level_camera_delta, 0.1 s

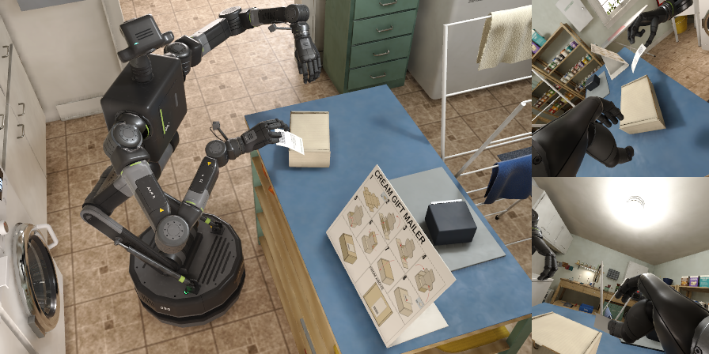R -5 1203 1323, 74 49 46, 57 -82 -3, 41, tips 15 18 124, 24 74 125, 6 75 125, -10 40 66, -21 39 60. L 93 1209 1640, 2 100 -8, -29 8 95, 50, tips 15 -14 124, 21 -79 125, 4 -79 125, -12 -80 122, -27 -82 109. Base. Camera 1412, -3 73 68, 100 4 0

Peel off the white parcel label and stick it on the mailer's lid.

R501500503500500500499t500499500i500497500m500497500r500500500l500500500 L504503496500502500495t500495500i500504500m500504500r500504500l500503500 B500500500
